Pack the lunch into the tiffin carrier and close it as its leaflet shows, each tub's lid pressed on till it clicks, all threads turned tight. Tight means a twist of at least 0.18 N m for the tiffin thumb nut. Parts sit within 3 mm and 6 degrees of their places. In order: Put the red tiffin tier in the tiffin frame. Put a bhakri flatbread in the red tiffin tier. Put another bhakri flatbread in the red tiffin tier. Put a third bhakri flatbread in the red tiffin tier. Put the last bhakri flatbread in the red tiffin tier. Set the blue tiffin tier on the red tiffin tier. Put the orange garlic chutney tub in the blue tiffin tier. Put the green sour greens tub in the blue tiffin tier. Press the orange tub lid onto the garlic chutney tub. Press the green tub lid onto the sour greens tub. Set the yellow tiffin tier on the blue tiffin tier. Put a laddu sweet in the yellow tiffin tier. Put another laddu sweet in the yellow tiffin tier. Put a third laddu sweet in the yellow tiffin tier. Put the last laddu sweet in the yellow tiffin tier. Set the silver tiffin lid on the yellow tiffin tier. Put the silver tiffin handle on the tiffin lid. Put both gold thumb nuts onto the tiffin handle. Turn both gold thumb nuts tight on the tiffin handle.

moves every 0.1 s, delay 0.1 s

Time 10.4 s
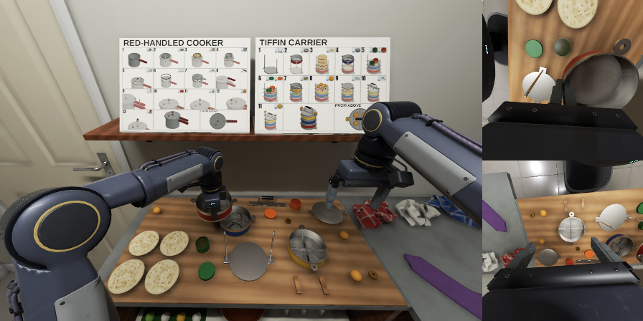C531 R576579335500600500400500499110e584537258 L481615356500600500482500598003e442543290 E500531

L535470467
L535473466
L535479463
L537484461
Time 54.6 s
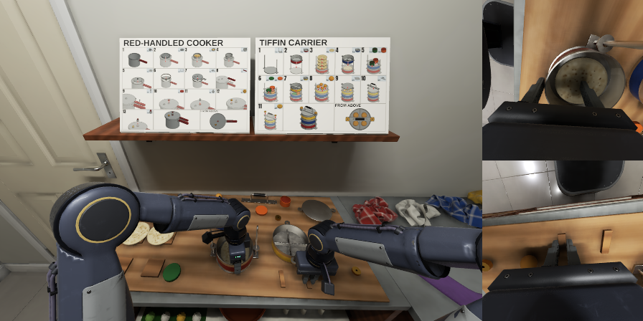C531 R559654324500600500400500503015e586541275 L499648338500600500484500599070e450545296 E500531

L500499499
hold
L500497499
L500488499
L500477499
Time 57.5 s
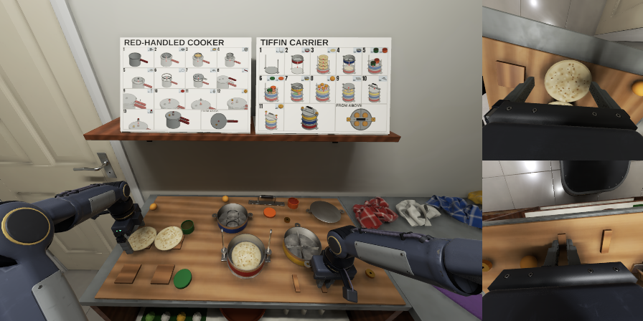C531 R571654321498600501400498500015e588540267 L400648357500600500486500599110e415552289 E500531

R508500495
L501499499500500500500
hold
hold
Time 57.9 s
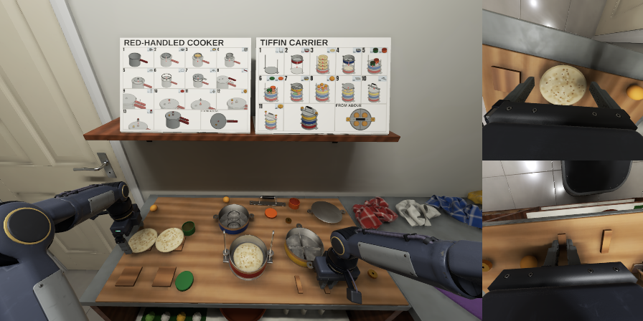C531 R572654321499600501400499500015e588540267 L400648357500600500486500599110e415552289 E500531

hold
hold
L502498499
L503498499
L503498499
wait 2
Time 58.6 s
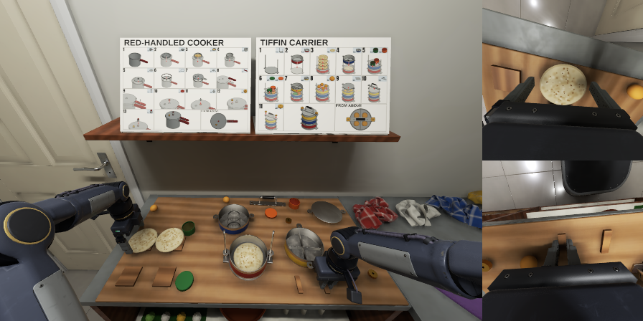C531 R572654321499600501400499500015e588540267 L400647357500600500486500599110e415552289 E500531

R503500497499500499521
R501498498
R501493498
R501487498
R500489498
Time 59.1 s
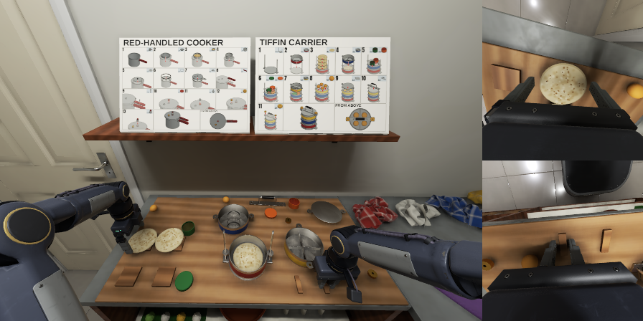C531 R572652321499600501400499500036e587539265 L400647357500600500486500599110e415552289 E500531

R500496499
hold
hold
hold
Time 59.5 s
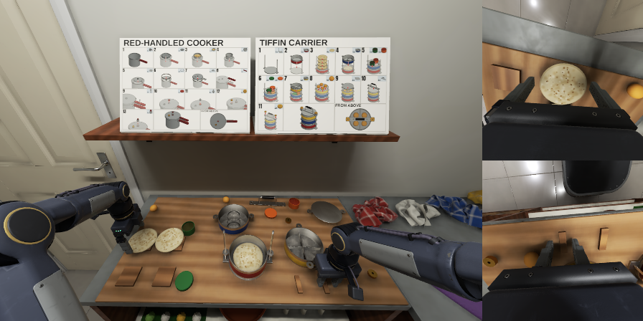C531 R572651321500600500400500500036e587539265 L400647357500600500486500599110e415552289 E500531

hold
L497503501
L494508502
L495513501
L499514499
L506509499
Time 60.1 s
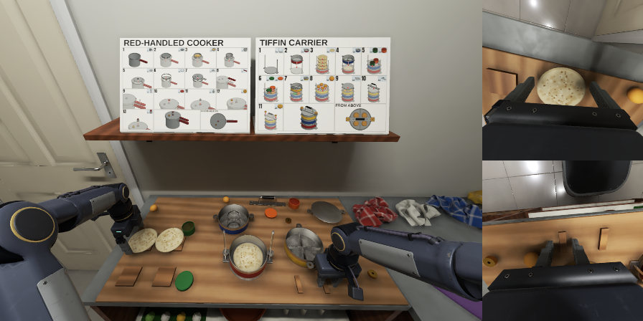C531 R572651321500600500400500500036e587539265 L399651358500600500486500599110e414554292 E500531

L512503501
L515499502
L513499501
L508499500
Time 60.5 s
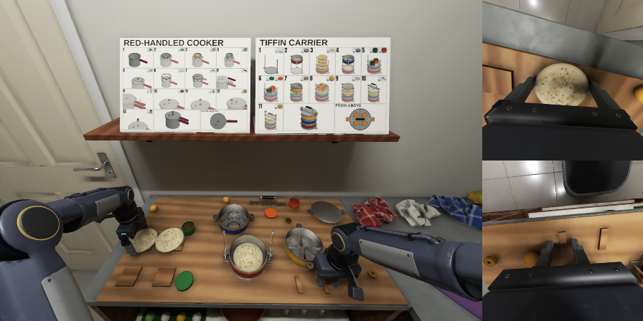C531 R572651321500600500400500500036e587539265 L403653359500600500486500599110e415554293 E500531

L503499499
hold
L500499499500500500484
hold
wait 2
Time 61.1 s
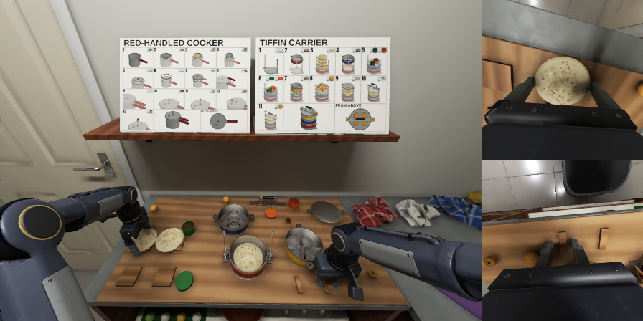C531 R572651321500600500400500500036e587539265 L404653359500600500486500599110e416554293 E500531

hold
hold
hold
hold
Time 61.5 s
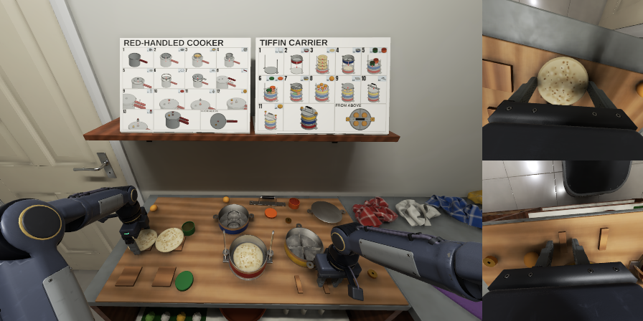C531 R572651321500600500400500500036e587539265 L404653359500600500486500599098e416554293 E500531

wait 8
L500500499
hold
hold
L500488499
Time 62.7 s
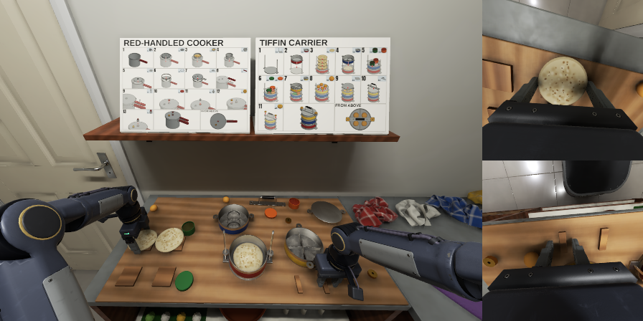C531 R572651321500600500400500500036e587539265 L404653359500600500486500599095e415554293 E500531

L500476500500499500500
L506471500501497500500
L514476500500495500500
L529485501500494500500
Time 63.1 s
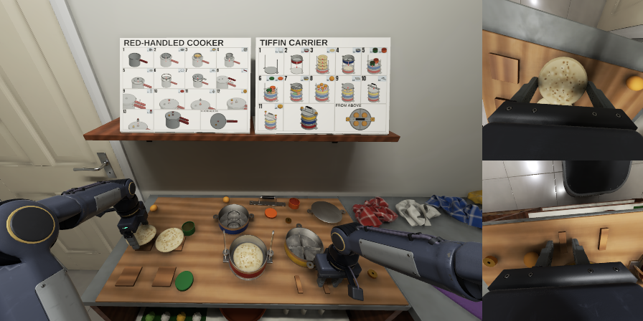C531 R572651321500600500400500500036e587539265 L407643359500600500482500598095e418550289 E500531

L543492503500493500500
L554497502500492500500
L556498501500492500500
L557498498500492500500
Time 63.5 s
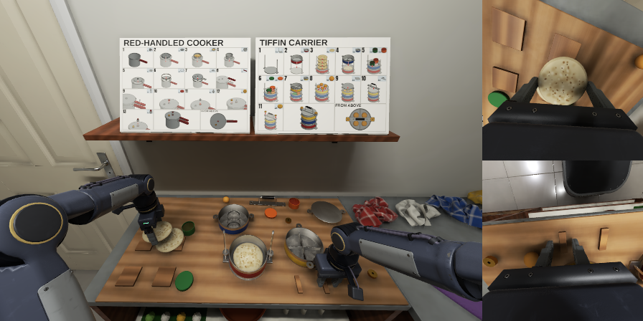C531 R572651321500600500400500500036e587539265 L424641360500600500473500596095e422548290 E500531

L558498496500492500500
L558497495500492500500
L557497495500492500500
L555496497500492500500
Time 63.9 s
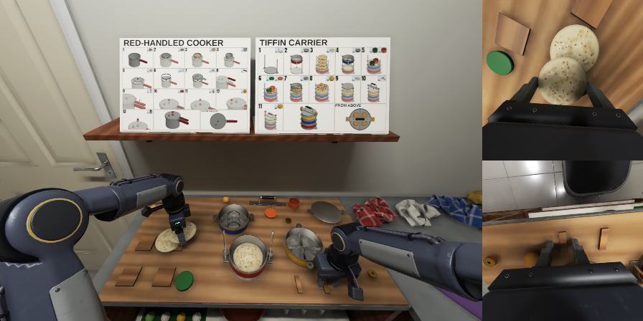C531 R572651321500600500400500500036e587539265 L451641359499600500460500592095e432546292 E500531

L557496500500492499500
L558496503500492499500
L558497505500492500500
L557497504500492500500
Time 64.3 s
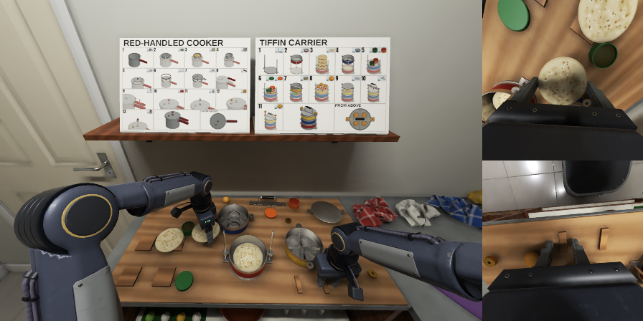C531 R572651321500600500400500500036e587539265 L476639361499600500450500586095e443547298 E500531

L555497500500492499500
L554497489500492499500
L549497477500492500500
L541497466500491500500
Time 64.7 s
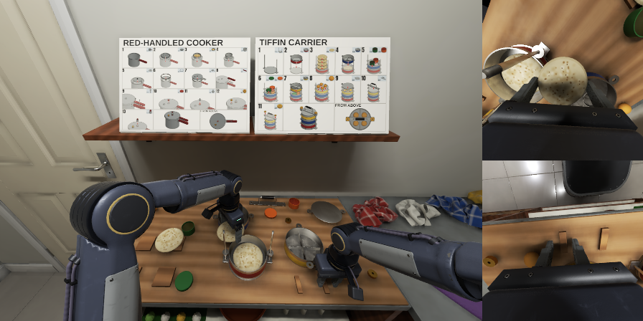C531 R572651320499600500400499500036e586539264 L498638357499600500440500580095e455548300 E500531

L532497460501491500500
L522497462501492499500
L513498472500493499500
L506499485
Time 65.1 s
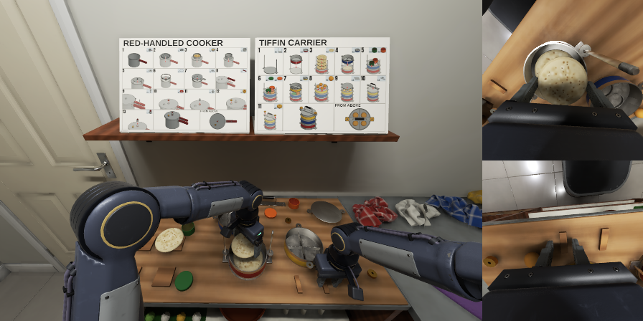C531 R572651321499600500400499500036e586539265 L509638343500600500430500572095e459543294 E500531

hold
L499499498
hold
L499500499
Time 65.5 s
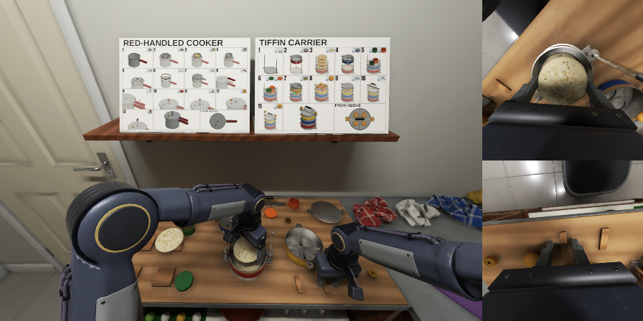C531 R572651321499600500400499500036e586539265 L509638341500600500430500571095e459543293 E500531

L499504499
L498508499
L498514499
L499517499
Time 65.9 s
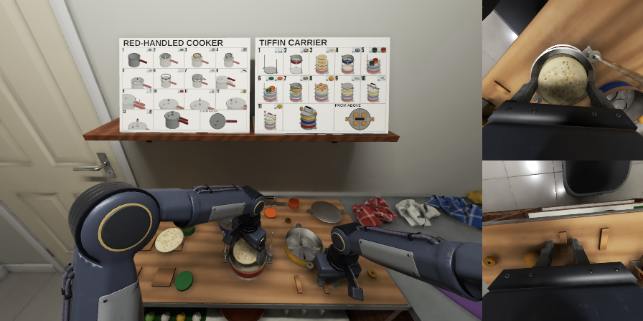C531 R572651321499600500400499500036e586539265 L509641341500600500430500571095e460544294 E500531

L499517499
L499512499
L499506499
hold
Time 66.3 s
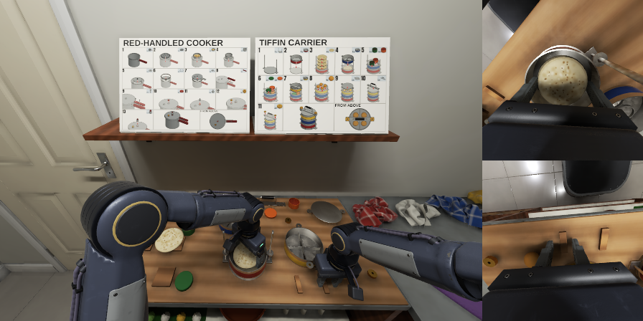C531 R572651321499600500400499500036e586539265 L509647341500600500430500571095e461545296 E500531

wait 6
L499500499500500500509
hold
hold
hold
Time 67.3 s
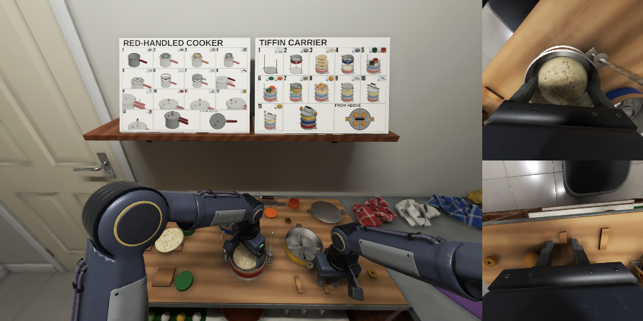C531 R572651321499600500400499500036e586539265 L509647341500600500430500571104e461545296 E500531

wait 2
L499498499500500500495
hold
L499497500
hold
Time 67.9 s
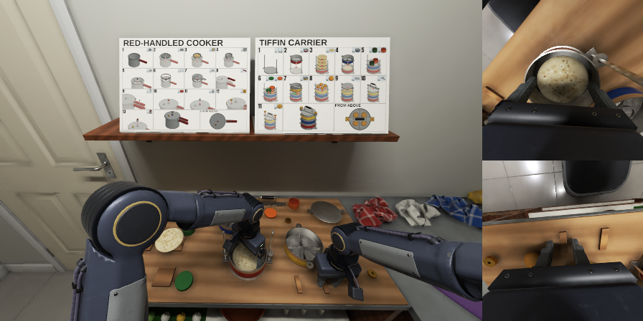C531 R572651321499600500400499500036e586539265 L509647341500600500430500571103e461545296 E500531

L499499499
hold
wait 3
L499487499
L499474499
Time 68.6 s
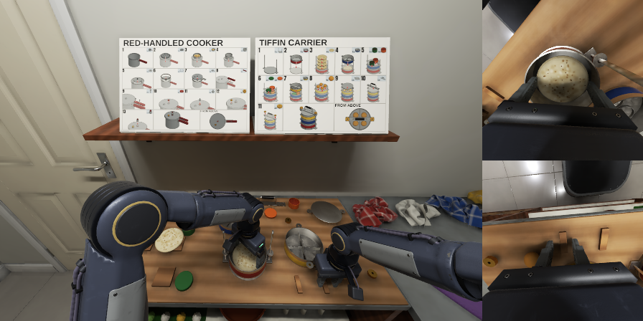C531 R572651321499600500400499500036e586539265 L509646341500600500430500571099e460545295 E500531

L498467500500501500500
L494468500500503500500
L480473502500507500500
L463480503500509500511
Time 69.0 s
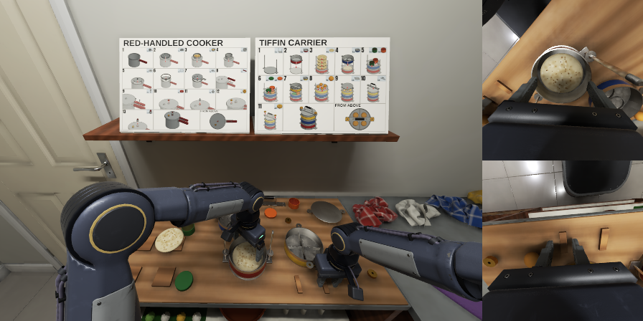C531 R572651321499600500400499500036e586539265 L507633342500600500432500573099e455542291 E500531

L450488506500510500500
L445494508500510500500
L442499511500511500500
L443504513500511500500
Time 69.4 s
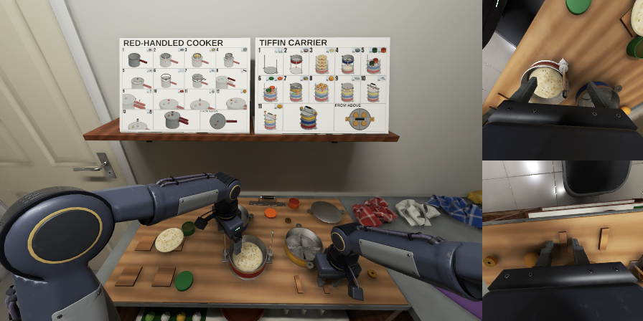C531 R572651321499600500400499500036e587539265 L486629345500600500444500583107e442540286 E500531

L445510513500511500500
L446515513500511501500
L447517512501511501500
L448519512501511500500
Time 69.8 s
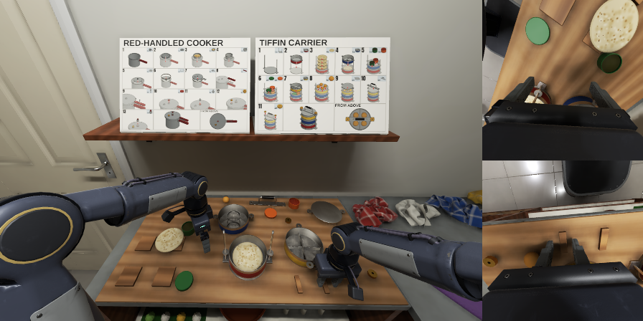C531 R572651321499600500400499500036e587539265 L466633350500600499456501590110e436541285 E500531

L446519511500511500500e487506506
L446518511500511500500
L448516511500511500500
L451515510500510500500
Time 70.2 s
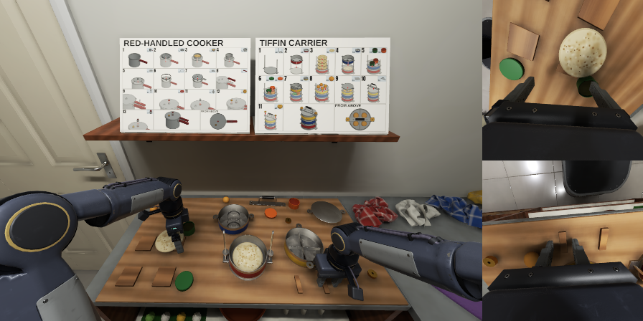C531 R572651321499600500400499500036e587539265 L441642355500600500473500596110e428545288 E500531

L459513509501509501500
L471511506501508501500
L487506502
L496501500500502500500
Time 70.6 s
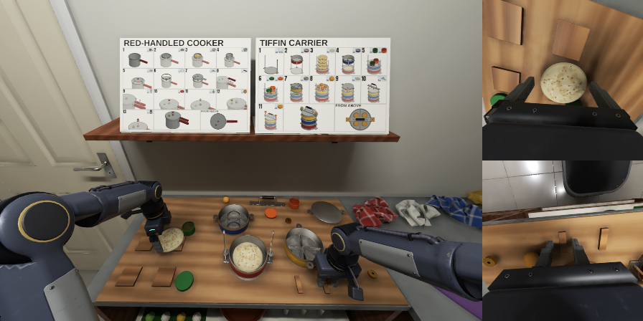C531 R572651321499600500400499500036e587539265 L426648358500600500485500599110e424548291 E500531

hold
L500499499
L500500499
L500504500
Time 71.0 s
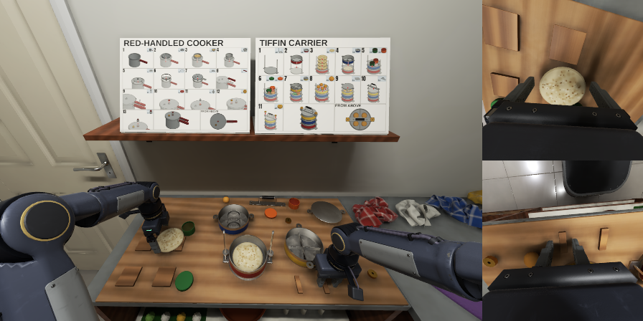C531 R572651321500600500400500500036e587539265 L425648358500600500486500599110e424548291 E500531

L500508501
L500512501
L501514500
L506509500
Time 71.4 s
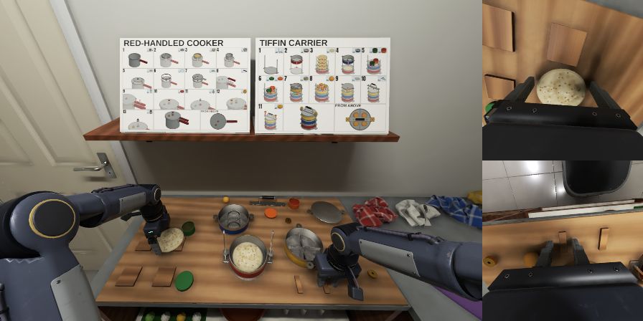C531 R572651321500600500400500500036e587539265 L425652359500600500486500599110e423550294 E500531

L512503501
L515499501
L513499501
L507499500
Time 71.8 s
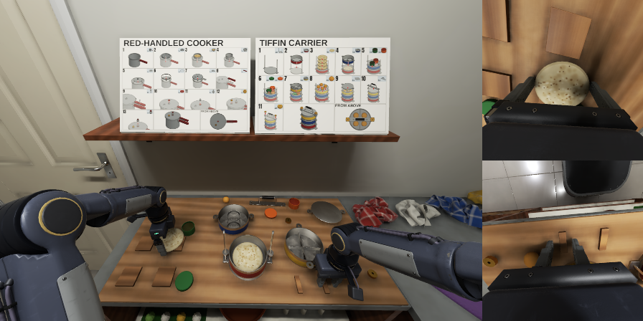C531 R572651321500600500400500500036e587539265 L430653360500600500486500599110e425550295 E500531

hold
L500499499
L500499499501499500484
hold
L500499499500500500500
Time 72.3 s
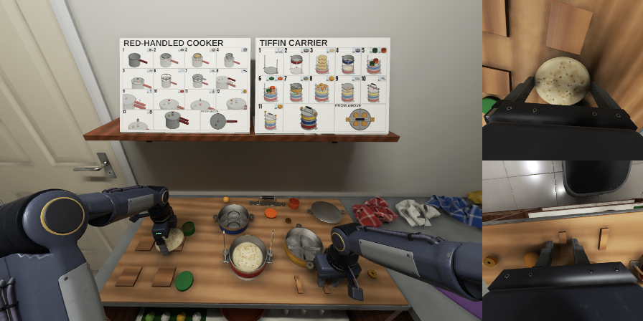C531 R572651321500600500400500500036e587539265 L431653360500600500485500599110e425550295 E500531

hold
hold
hold
hold
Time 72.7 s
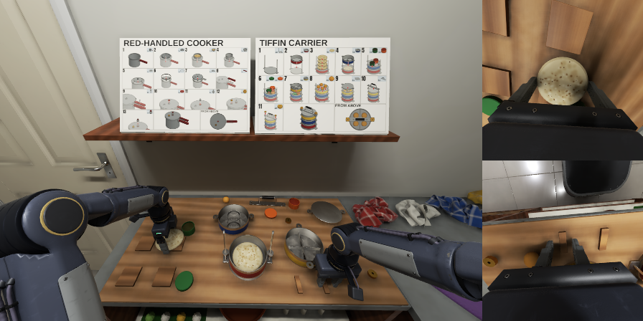C531 R572651321500600500400500500036e587539265 L431653360500600500485500599098e425550295 E500531

hold
hold
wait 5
L500489500
L500477500
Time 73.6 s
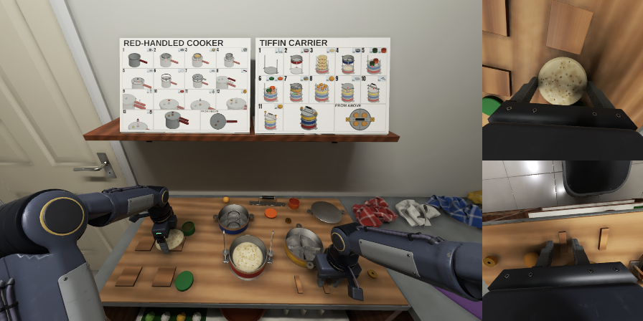C531 R572651321500600500400500500036e587539265 L431653360500600500485500599095e425550295 E500531

L500467499
L502465499500498500500
L513474501500495500500
L525486503500492500500
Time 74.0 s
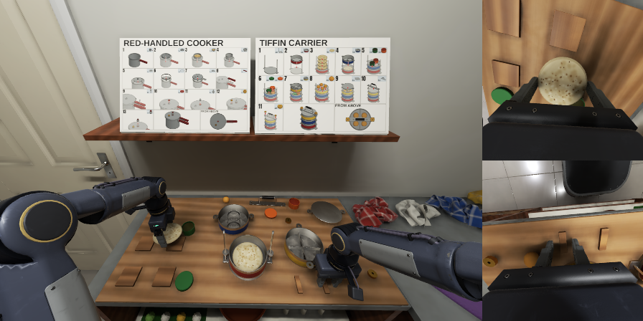C531 R572651321500600500400500500036e587539265 L432640360500600500483500599095e427546290 E500531

L538495503500491500500
L547499503500490500500
L553501501500490500500
L552501499500491500500
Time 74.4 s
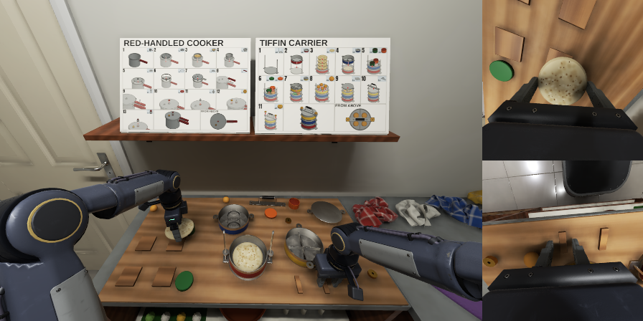C531 R572651321500600500400500500036e587539265 L449638362500600500470500595095e434546293 E500531

L553500498500490500500
L552499498500490500500
L552499499500490500500
L553499500500490499500
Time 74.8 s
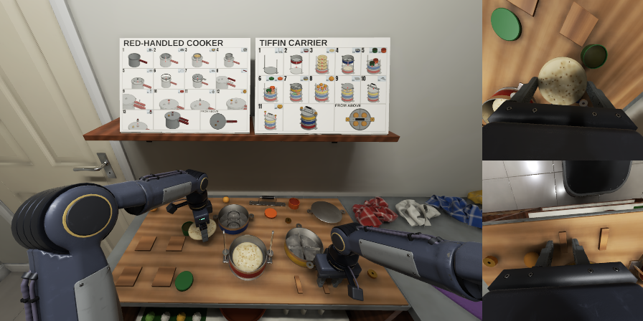C531 R572651321500600500400500500036e587539265 L471638362499600500457500590095e444546298 E500531

L551499498500490499500
L551499494501490500500
L548499484501490500500
L544499473500490499500
